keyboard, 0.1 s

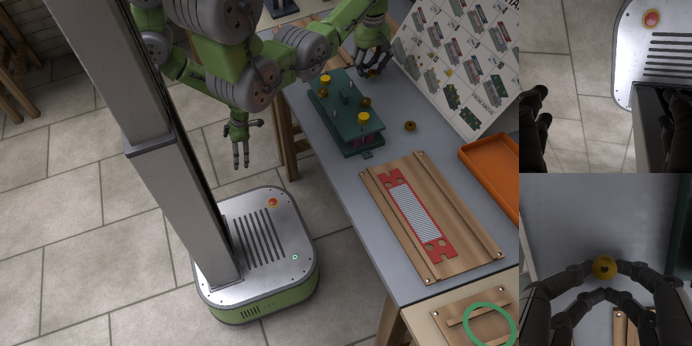R 199 773 938, -1 100 -1, -96 -1 -29, 20, tips 19 -18 145, 18 17 146, -18 3 145, -18 -6 145. L -251 1076 953, -27 96 4, 28 12 -95, 126, tips 18 74 147, 18 -74 147, -18 -74 147, -18 74 147. Base. Camera 1601, -12 78 61, 99 15 0

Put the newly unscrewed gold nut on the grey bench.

R> f3 x15
